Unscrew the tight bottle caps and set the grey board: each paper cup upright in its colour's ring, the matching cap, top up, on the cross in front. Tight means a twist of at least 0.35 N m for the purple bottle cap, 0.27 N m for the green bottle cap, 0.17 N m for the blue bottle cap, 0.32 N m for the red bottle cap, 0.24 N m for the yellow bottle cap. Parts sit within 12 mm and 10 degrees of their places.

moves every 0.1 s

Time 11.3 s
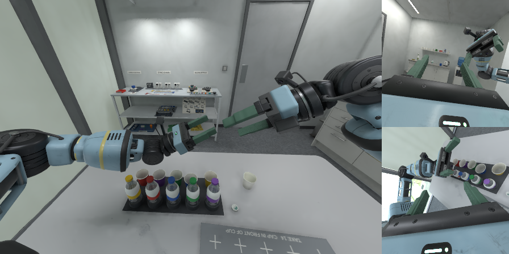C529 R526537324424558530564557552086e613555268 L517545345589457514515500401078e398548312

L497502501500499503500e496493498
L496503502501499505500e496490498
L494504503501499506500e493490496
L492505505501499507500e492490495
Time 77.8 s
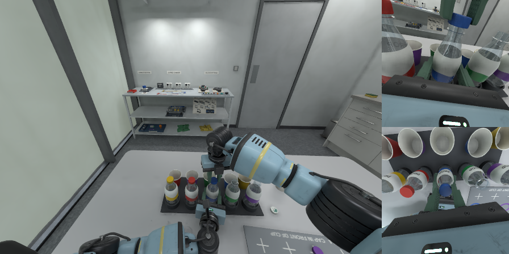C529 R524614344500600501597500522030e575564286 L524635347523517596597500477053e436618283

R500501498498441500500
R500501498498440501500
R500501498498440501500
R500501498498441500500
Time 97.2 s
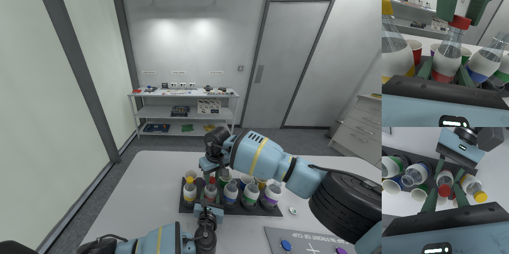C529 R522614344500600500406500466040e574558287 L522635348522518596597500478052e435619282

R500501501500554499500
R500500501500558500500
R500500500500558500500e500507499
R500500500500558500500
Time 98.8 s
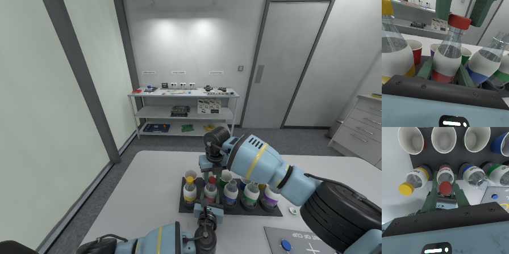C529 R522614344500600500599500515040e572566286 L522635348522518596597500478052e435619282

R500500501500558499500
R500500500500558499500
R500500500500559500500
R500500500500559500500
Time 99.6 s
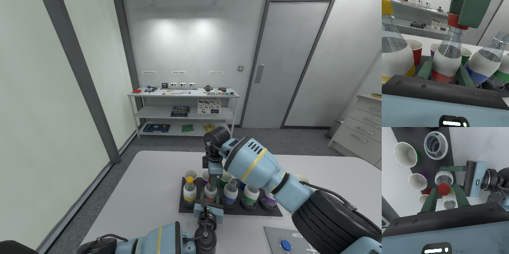C529 R522614344500600500488500401040e569572285 L522635348522518596597499478052e435619282

R500501500500537500500
R500500500500521500500
hold
R500500501500501500500
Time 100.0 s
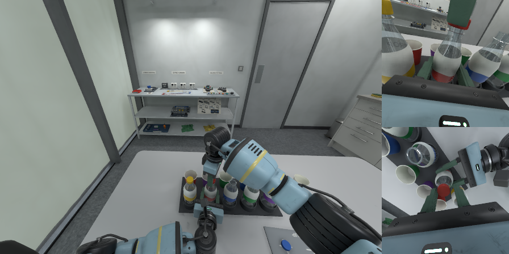C529 R522614344500600500454500411040e569574284 L522635348522518596597499478052e435619282

hold
R500500500500500500460
R500500500
hold
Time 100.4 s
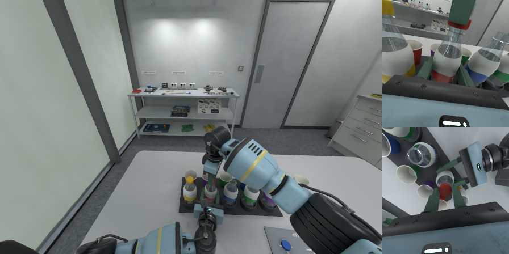C529 R523614344500600500453500411030e569573284 L522635348522517596597500478053e435619282

hold
R499501499500497500500
R499501499500485500500
R499501499499471500500
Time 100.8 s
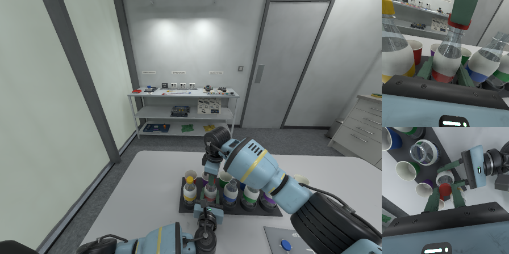C529 R522614344500600501467501406029e569573284 L522635348522517596597499478052e435619282

R499501500499456500500
R499501499499445501500
R499501499499441501500
R499501499499441501500
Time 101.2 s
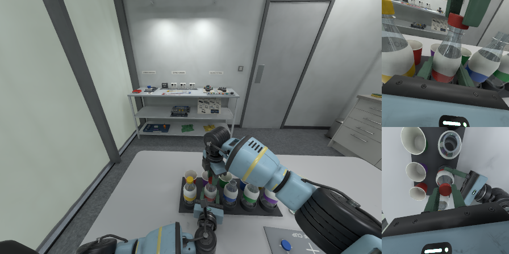C529 R522614345500600501543501410029e571570285 L522635348522517596597499478053e435619282

R499501499499440501500
R499501498498440501500
R499501498499441500500
R499501499499441500500
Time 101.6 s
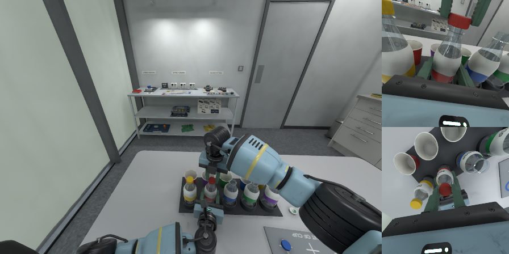C529 R522614345501600501597500475029e572567286 L522635348522517596597500478052e435619282

R500501499498440501500
R500501499498440501500
R499501498499441501500
R499501498499441501500e502499500
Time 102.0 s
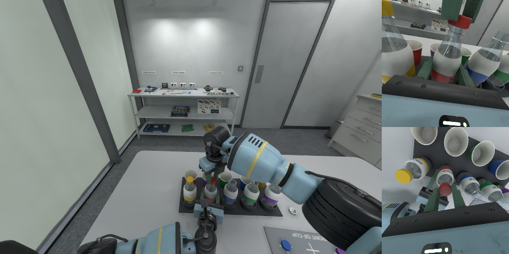C529 R522613345501600501581498558029e573564286 L522635348522517596597500478053e435619282

R499501498498441501500
R499501498498440501500
R499501498497440501500
R500501498497440501500
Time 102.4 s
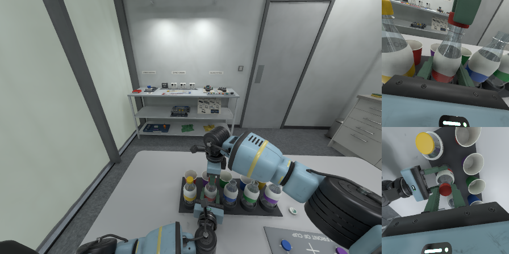C529 R522613345501600502507498600029e573562286 L522635348522518596597500478053e435619282

R500501498497440501500
R500501497497441500500
R500501497497441500500
R500501497497440499500
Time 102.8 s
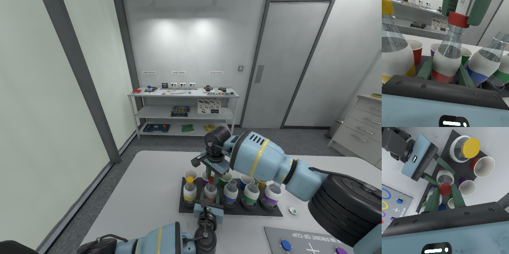C529 R522613345499600502428498570029e574560286 L522635348522517596597499478052e435619282

R501501498497441499500
R501501498498441499500
R501501499499440499500
R501501499499442499500
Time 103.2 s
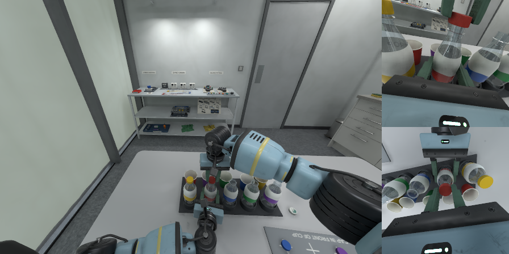C529 R522613345499600501401499490029e574559287 L522635348522517596597499478052e435619282

R500501499499451499500
R500501499499461499511
R500501499499478499500
hold
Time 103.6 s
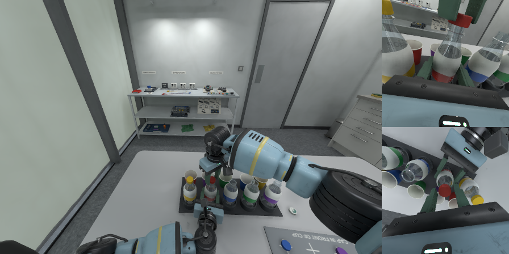C529 R522613344500600500416500447040e574558287 L522635348522518596597500478052e435619282

hold
R500500500500502500510
R500500500500513500500
R500500500500527500500
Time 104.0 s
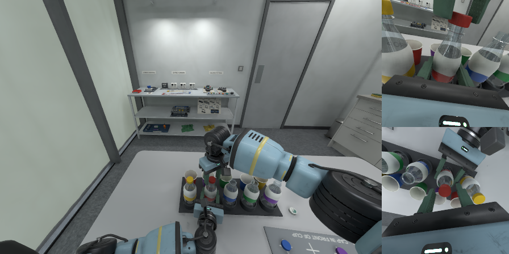C529 R522613344500600500409500458050e574558287 L522635348522518596597500478052e435619282

R500501500500541500500
R500501501500551500500e499506500
R500500501500555499500
R500500500500555499500
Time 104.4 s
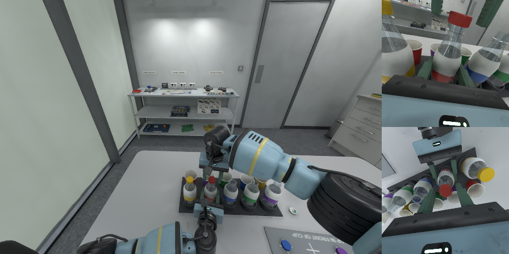C529 R522613344500600500405500531050e574559287 L522635348522518596597500478052e435619282

R500500500500555500500
R501501500501555500500
R501500501504554499500
R500500501506553499500e504506498
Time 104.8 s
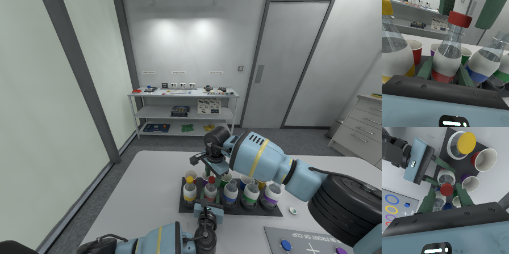C529 R522613344501600503457498590050e574560286 L522635348522518596597500478052e435619282

R499500501509552499500e505511497
R500501501512551500500
R501500502515551501500
R501499502516550503500
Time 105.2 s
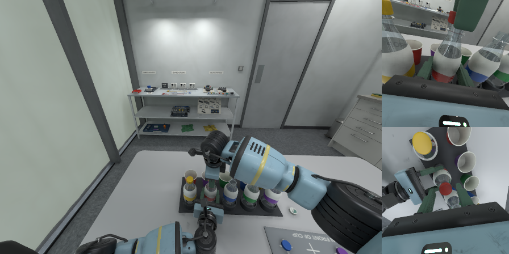C529 R522612345508598519531480593050e577564285 L522635348522518596597500478052e435619282

R500500501517549506500
R500500502519549507500e503515495
R501499502520549510500
R500499501521549513500
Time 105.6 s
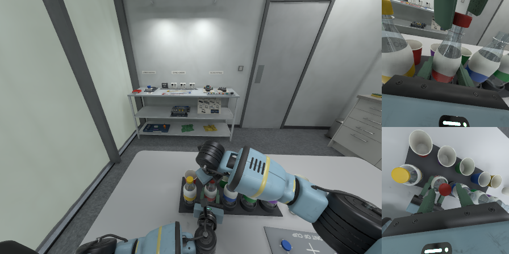C529 R523612345516591537586468541050e578570283 L522635348522518596597500477052e435619282

R501499501521548516500
R499499501522547518490
R500499501519542518500e497515495
R500499501515534517460e500500500
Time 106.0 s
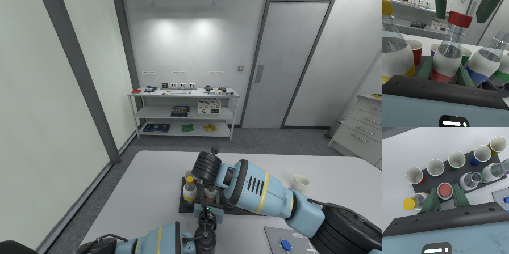C529 R523612345522583551596491472034e577578281 L522635348522518596597500478052e435619282

R501499501509522511460e503492502
R501500501504509505500
R499500501501502502500
hold
